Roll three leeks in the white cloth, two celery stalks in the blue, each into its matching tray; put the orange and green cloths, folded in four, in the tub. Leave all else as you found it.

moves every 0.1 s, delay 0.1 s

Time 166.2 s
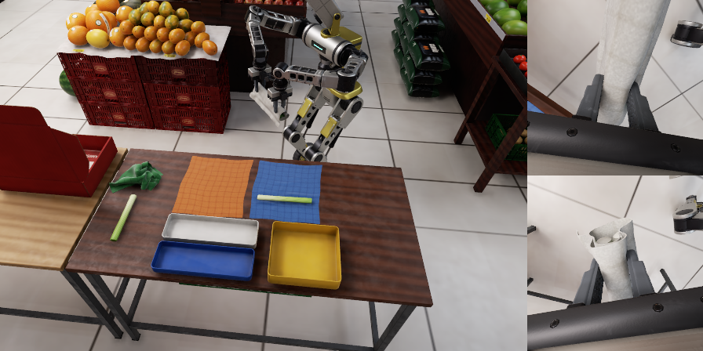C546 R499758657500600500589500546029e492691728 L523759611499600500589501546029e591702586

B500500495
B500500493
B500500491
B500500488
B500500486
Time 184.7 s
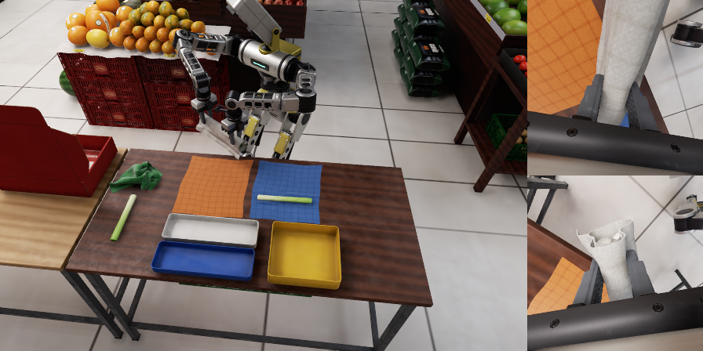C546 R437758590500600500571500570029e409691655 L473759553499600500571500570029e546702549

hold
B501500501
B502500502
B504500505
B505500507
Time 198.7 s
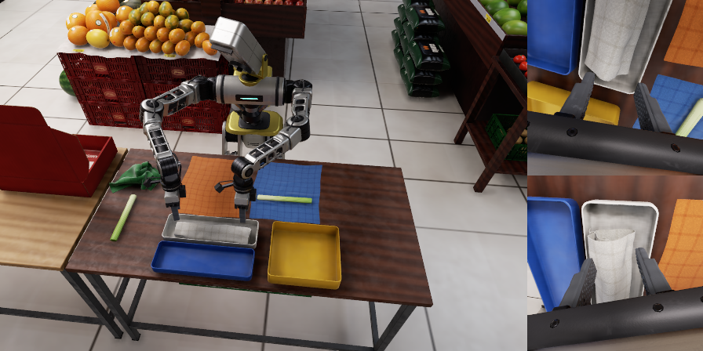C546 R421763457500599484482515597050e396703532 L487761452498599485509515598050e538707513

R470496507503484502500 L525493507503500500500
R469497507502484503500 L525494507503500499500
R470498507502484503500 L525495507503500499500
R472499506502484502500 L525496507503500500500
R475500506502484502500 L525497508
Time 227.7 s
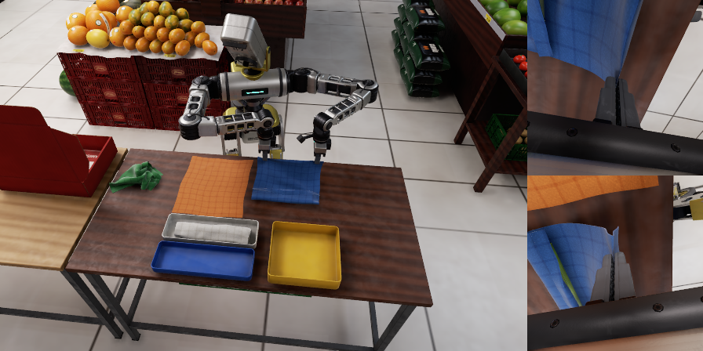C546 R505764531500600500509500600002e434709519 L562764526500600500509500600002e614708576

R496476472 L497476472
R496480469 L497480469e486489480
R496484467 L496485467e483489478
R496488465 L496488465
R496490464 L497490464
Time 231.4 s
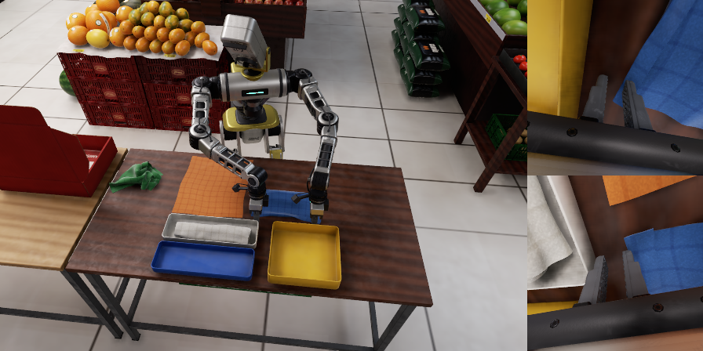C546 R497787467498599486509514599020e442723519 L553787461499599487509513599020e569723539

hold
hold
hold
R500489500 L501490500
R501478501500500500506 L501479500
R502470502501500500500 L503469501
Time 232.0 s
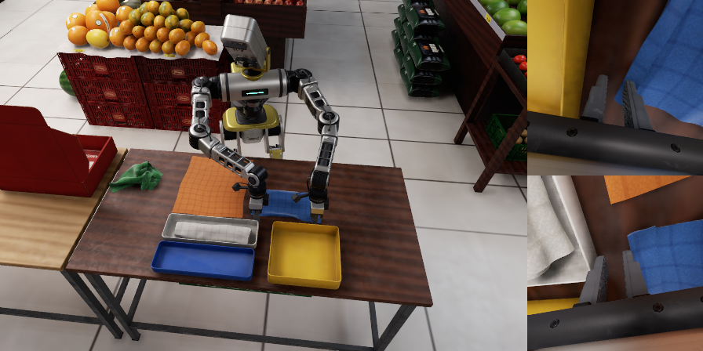C546 R497784467499599486509514599020e442722519 L554784461499599486509514599020e570722539

R506470505502500500518 L508465504501500500500
R514475512503500500500 L519467507503500500500
R522483518503500500511 L527473510504500500500
R525489521503500500500 L533479513504500500500
R527491523503500499512 L535482515503500499500
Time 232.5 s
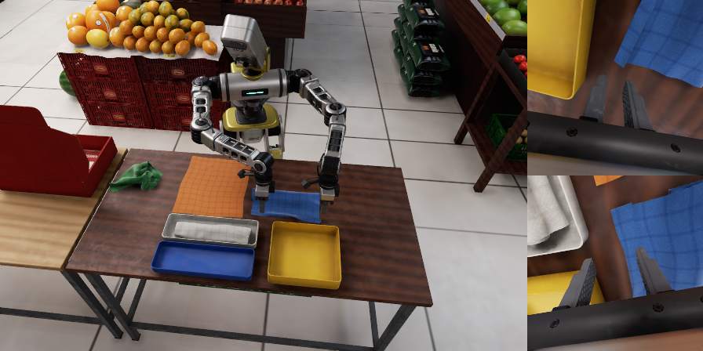C546 R504771473499600490509510599050e445715519 L563767465499600490509510599020e575713541

R528494525504500499500 L536484516503500499500
R528497525504500500511 L535486518504500500510
R526501525503500500500 L534487521504500500500
R525504525503500500508 L532488524503500500506
R522506523503500500500 L528491523503500500500e523491519
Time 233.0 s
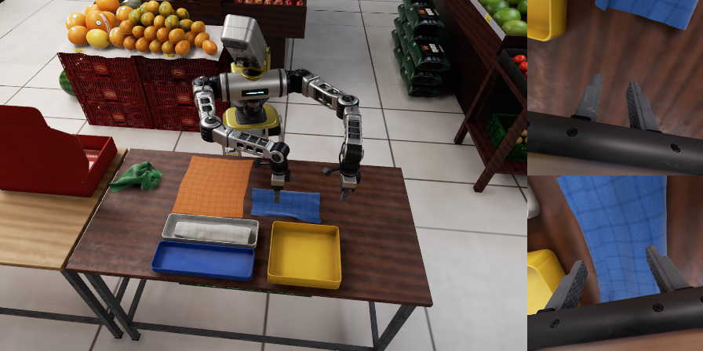C546 R520770488499600497509503600081e456714521 L584759477500600497509503600037e591708550

R518506520502500499504 L524494521503500500503e519494517
R513506515502500499500 L519495517e515497512
R510506511 L513497513
R506504505 L507499507501500500500
R502501502
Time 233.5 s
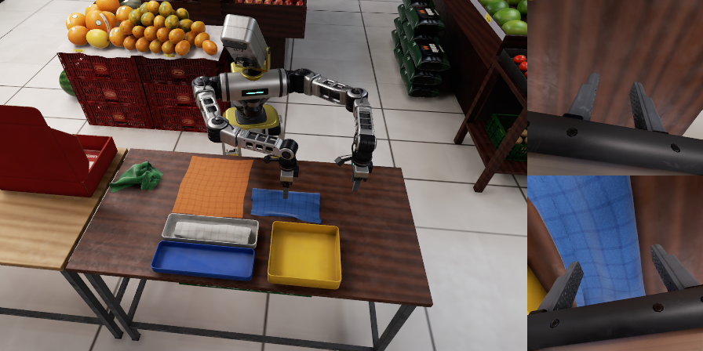C546 R527773495500600500509500600085e460716522 L593756485500600500509500600040e599706557

hold
hold
R500505499
R500510499500500500496
R500515500
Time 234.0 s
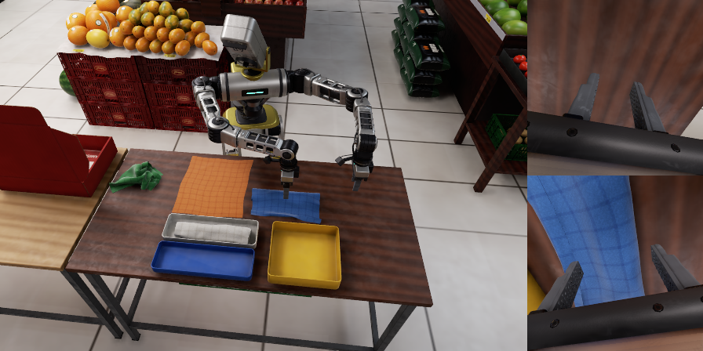C546 R527774495500600500509500600084e460717522 L593756485500600500509500600040e599706557

R500518500
R500519500
R500518500
R499517500
R499515500
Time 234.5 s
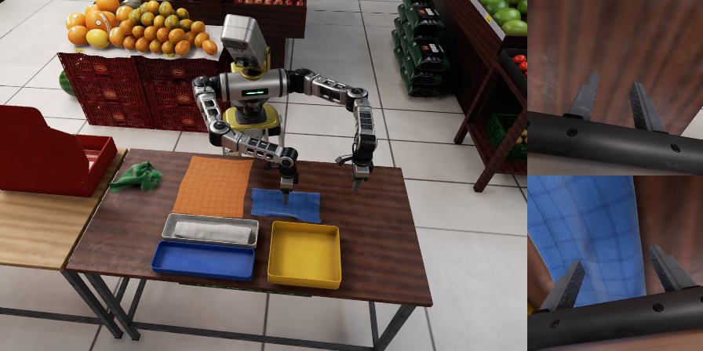C546 R527785495500600500509500600081e461722523 L593756485500600500509500600040e599706557

R500511500
R501508500
R500504500
hold
hold
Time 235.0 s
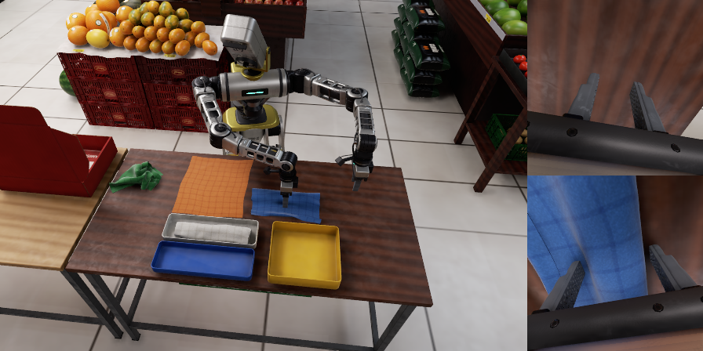C546 R527788495500600500509500600081e461724523 L593756485500600500509500600040e599706557

R500500500
R500500500500500500490
hold
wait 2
R500500500500500500490
hold
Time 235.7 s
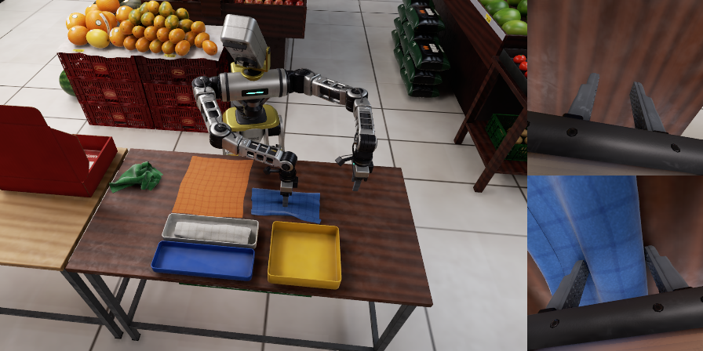C546 R527788495500600500509500600061e461724523 L593756485500600500509500600040e599706557

hold
hold
R500500500500500500490
hold
hold
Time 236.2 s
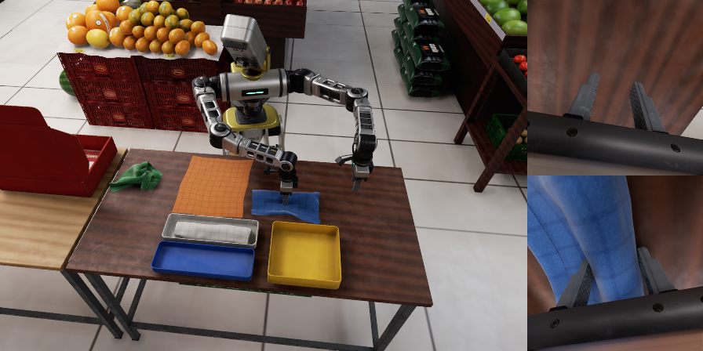C546 R527788495500600500509500600051e461724523 L593756485500600500509500600040e599706557

hold
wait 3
R500500500500500500490
R500500500500500500490
R500500500500500500490
R500500500500500500490
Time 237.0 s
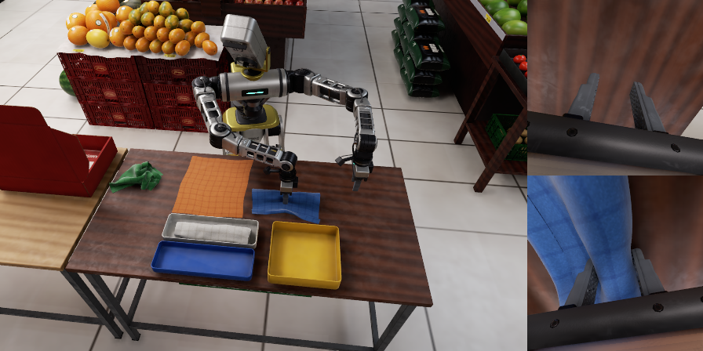C546 R527788495500600500509500600040e461724523 L593756485500600500509500600040e599706557

R500500500500500500490
R500500500500500500490
R500500500500500500490
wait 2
R500498500
R500496500
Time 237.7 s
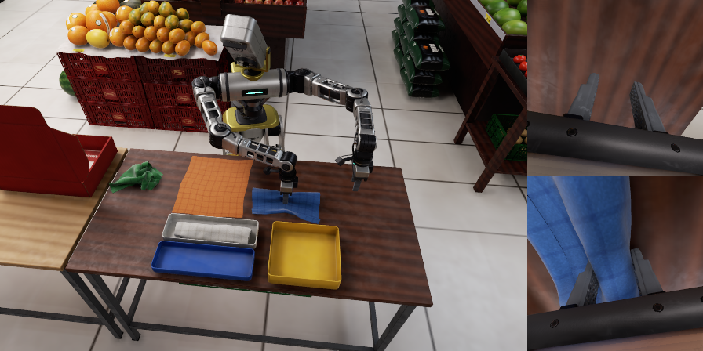C546 R527788495500600500509500600039e461724523 L593756485500600500509500600040e599706557

R500495500
R500496500
R500496500
R500495500
R500495500
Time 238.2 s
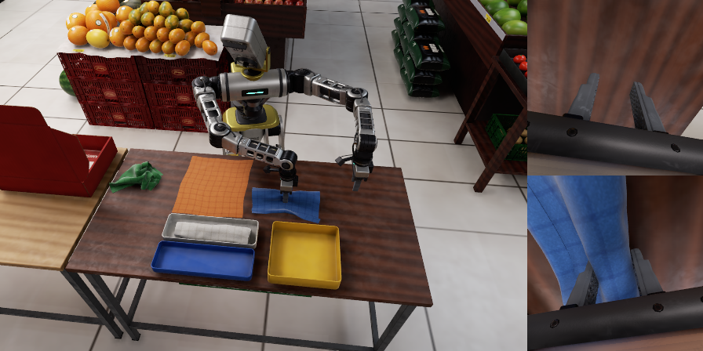C546 R527786495500600500509500600039e461723523 L593756485500600500509500600040e599706557

R500496500
R500496501
R500495501
R500495500
R500496500
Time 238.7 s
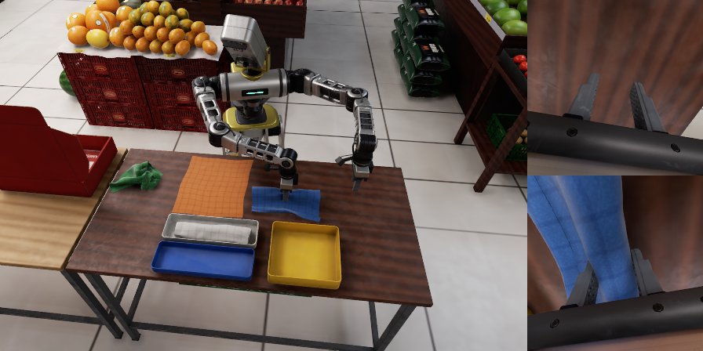C546 R527784496500600500509500600039e461722523 L593756485500600500509500600040e599706557

R500496500
R500495500
R500495500
R500496500
hold
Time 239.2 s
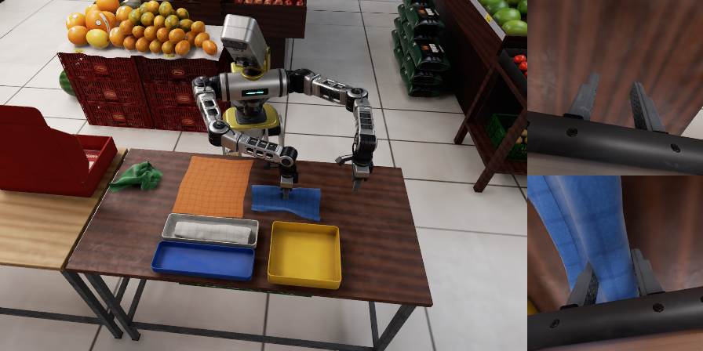C546 R527782495500600500509500600039e460721522 L593756485500600500509500600040e599706557

hold
hold
R500494500
R500488500
R498483499
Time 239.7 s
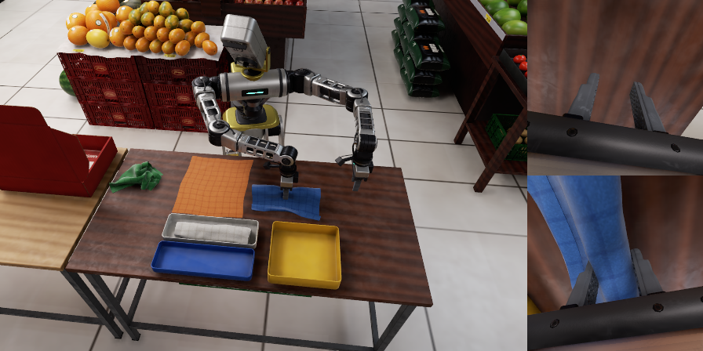C546 R527780495500600500509500600039e460719522 L593756485500600500509500600040e599706557

R496480499
R495478499
R494479499
R493480499
R492480499
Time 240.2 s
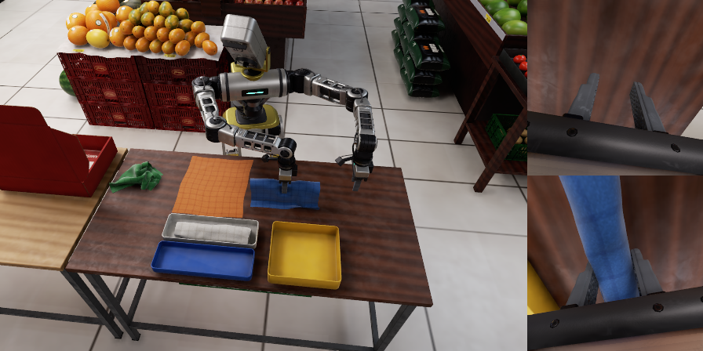C546 R525769495500600499509501600039e457714521 L593756485500600500509500600040e599706557

R489481500
R487483500
R487485500501500500490
R489488500501500500490
R491491500500500501490
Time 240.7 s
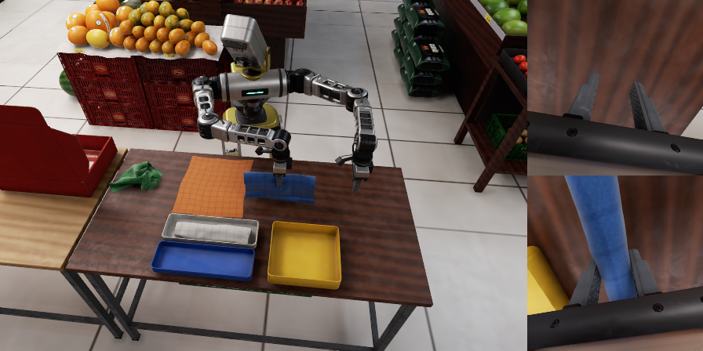C546 R519760495501600500509500600025e451709520 L593756485500600500509500600040e599706557

R493495500500500501475
R496498500500500500500
hold
hold
R500500500
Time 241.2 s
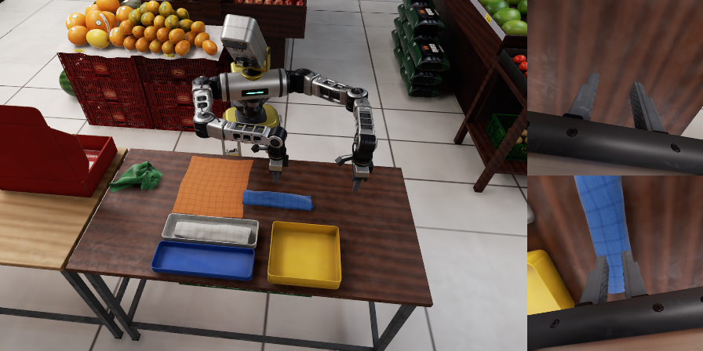C546 R516758495500600500509500600002e449708520 L593756485500600500509500600040e599706557

L500500500500500500503
L499500500500496500500
L499501499500491501504
L498502498501487501500
L498502498501484501504
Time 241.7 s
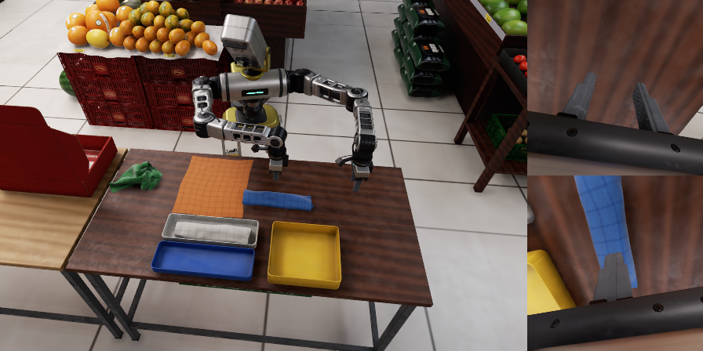C546 R516758495500600500509500600000e449708520 L593757485499600500500500600047e598706556

L498503498501482501500
L497503498501482501504
L497503498501482501500
L497503499501481501504
L497503499501481502500
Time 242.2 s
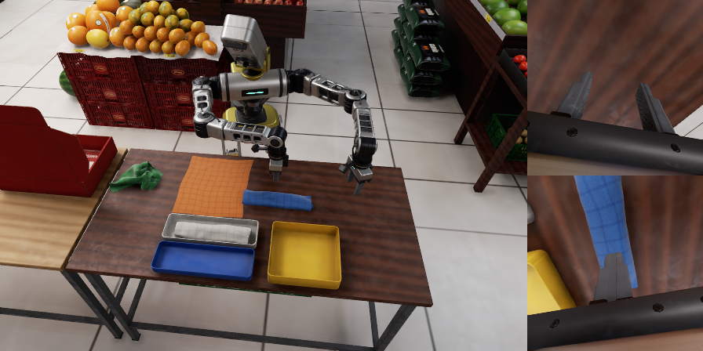C546 R516758495500600500509500600000e449708520 L591758484497600502466497594059e597707555

L497503498500482502504
L496503498500482501500
L496503499501482501504
L496504500501482501500
L497504500501482501504
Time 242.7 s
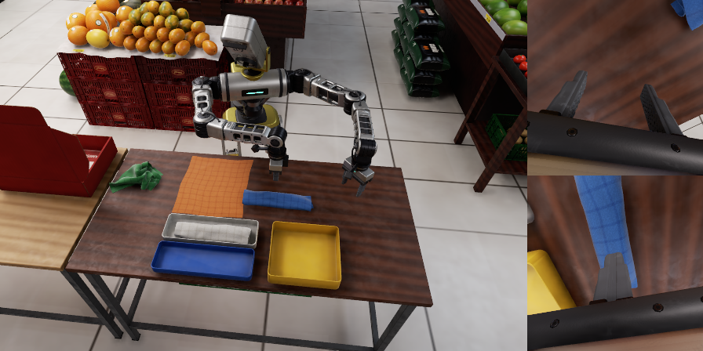C546 R516758495500600500509500600000e449708520 L589760483494600501438495579067e596708554

L497504500501482502500
L496504500502482502504
L496504500503482502500
L496504500504483503503
L496504500504483504500
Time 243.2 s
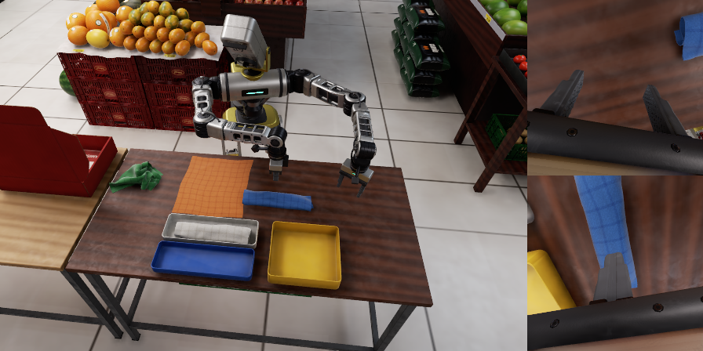C546 R516758495500600500509500600000e449708520 L587762483490599502415490552075e596709554

L495504500504483504504
L495505501504483504500
L495505501505483504503
L496505500505482504500
L495505500504483503504
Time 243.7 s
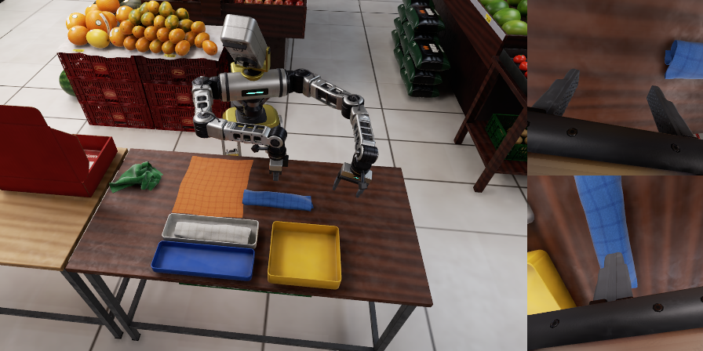C546 R516758495500600500509500600000e449708520 L585765483480598506404479517085e594712552

L495506501504483503500
L495506501505483504504
L494506500505483504500
L493506500504483504503
L494506501504482504500
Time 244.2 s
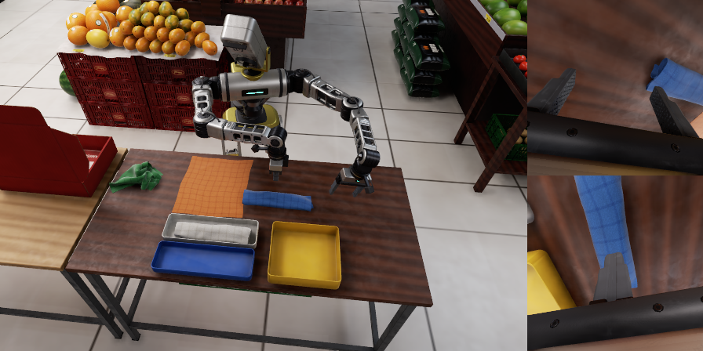C546 R516758495500600500509500600000e449708520 L581768483471596506405473483096e595714552

L494506501505482504504
L493506500504483504500
L493506501504483503500
L493507501506484504500
L492507501508485505503
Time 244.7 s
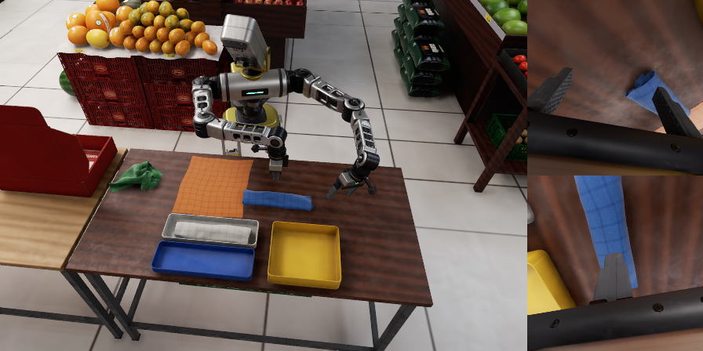C546 R516758495500600500509500600000e449708520 L578771484463593503419469451100e597717554

L492507501510485504500
L491507501510485504500
L490507501509485504500e496501496
L490507501509485505503e497503498
L490507501509485505500
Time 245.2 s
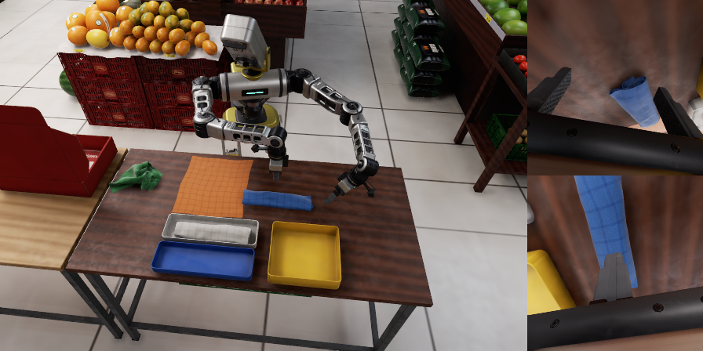C546 R516757495500600500509500600000e449708520 L573775484454588507440475425106e594719552

L489509502510485504500
L488508501510485504500
L488508501509485505500
L488508502509485505500
L488508502509485504504
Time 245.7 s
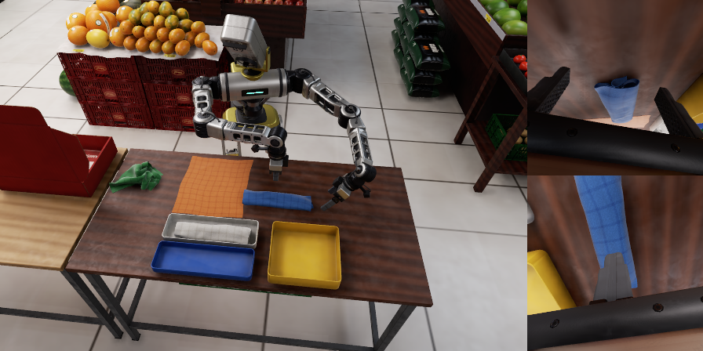C546 R516758495500600500509500600000e449708520 L567780485443582508466486407106e594724552

L489508502509487504500
L489507501508488504500
L491506501506490503500
L494504501504493502500
L497502501502497501500
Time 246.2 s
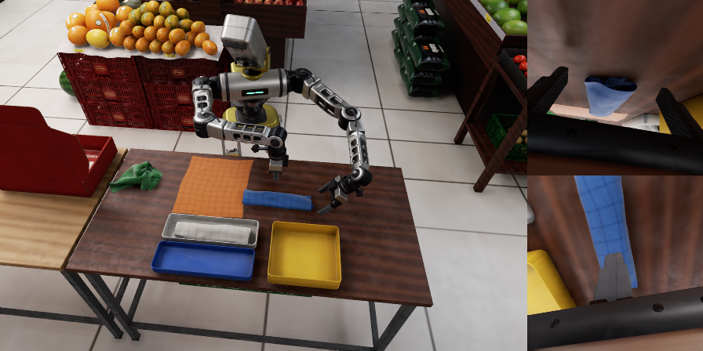C546 R516758495500600500509500600000e449708520 L561783486437577506488498401110e595726553

L499501500
hold
L500500500500500500500
R500500500500500500514
R498501500500500499500 L495500501
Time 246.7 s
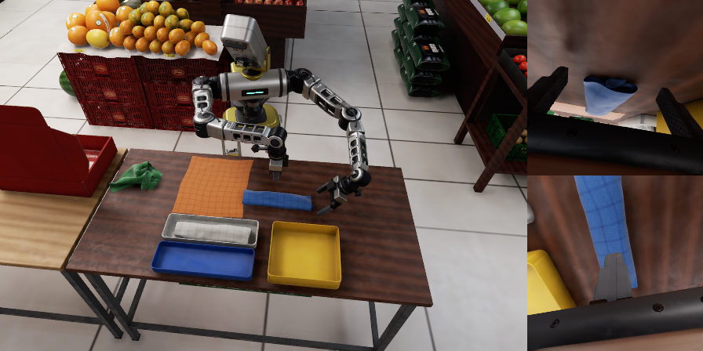C546 R516758495500600500509500600000e449708520 L560784486436577506491500400110e595727553

R496503499500501497537 L489501502499500501496
R495506498500501495500 L483502504499501502500
R494507497500501494523 L479503505499502502497
R496509497499501493500 L476504505499501502500
R498510498499501492518 L476504504500501502500
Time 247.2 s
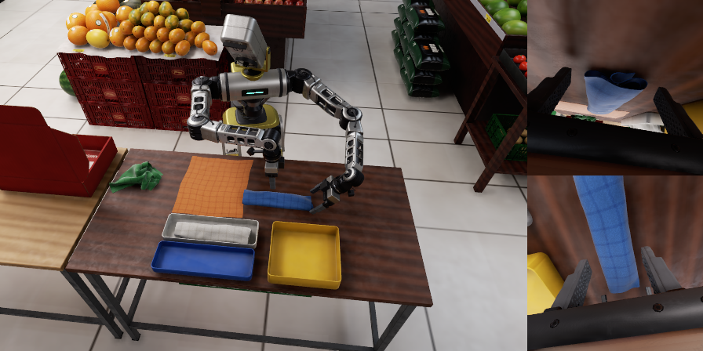C546 R514760494508600499511500599062e443711519 L552785488434575506489498401103e596728554

R499511499500501492500 L478503503500501502500
R499510498500501493509 L480502502500500502497
R500509499499501494500 L485502502
R500507499499501495500 L489502501
R500504500 L494502501
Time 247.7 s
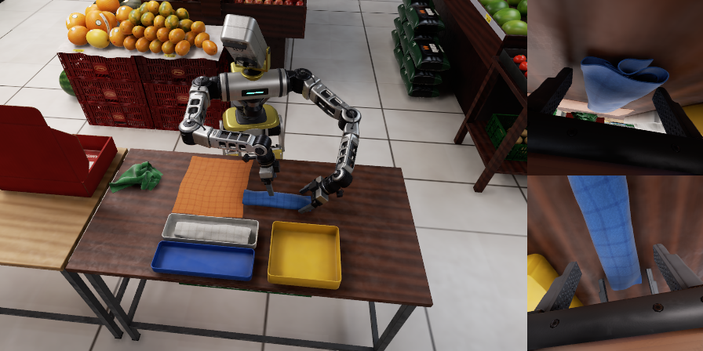C546 R513766493522598498513500599090e434717519 L541786489432573506489498401100e595729554

hold
L501500500
hold
L500500500500500500488
hold
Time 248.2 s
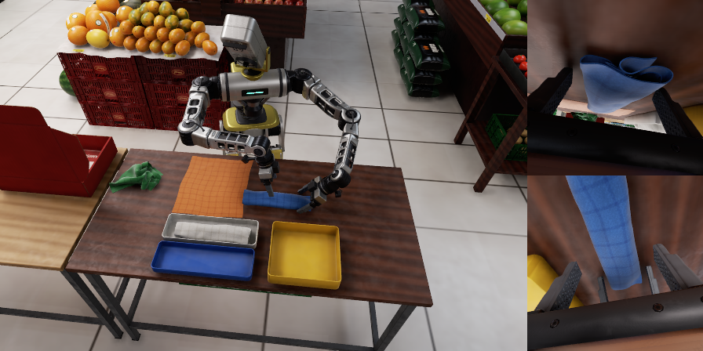C546 R513766493522597498513499599090e433717519 L541787489432573506489498401099e595729554

hold
hold
L500500500500500500487
hold
hold
hold
